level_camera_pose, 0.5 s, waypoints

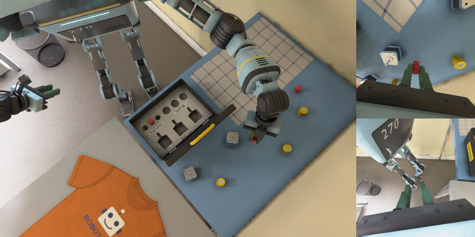R -509 845 409, 35 72 60, 87 -1 -50, 25. L 208 960 245, -10 95 -29, 95 0 -32, 17. Base. Camera 1829, -7 94 32, 100 7 0
R373711352535572560587499450025 L552740311490595471595500468017 B500500500

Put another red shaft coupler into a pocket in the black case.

L533723341483596478587504450000
